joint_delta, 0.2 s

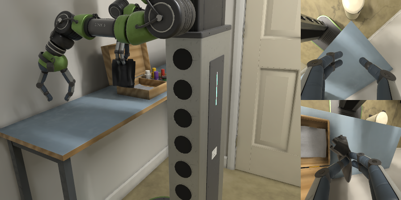R joints -13 -17 126 -23 -107 -95, 338 -157 192, -4 32 -95, -18 93 32, 0, tips 0 -11 145, 12 5 146, -12 7 147. L joints 3 -40 132 -26 -61 -137, 268 273 163, 1 0 -100, 76 65 0, 40, tips 0 29 146, 12 -28 147, -12 -27 147. Torso joints 780. Base. Camera -485 834 443, 53 -78 -33, -83 -55 -4

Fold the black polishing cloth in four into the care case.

R501501501496498497500t500521490i500485493m500483492 L500500500500500500499t500499500i500499500m500500500 B500500500
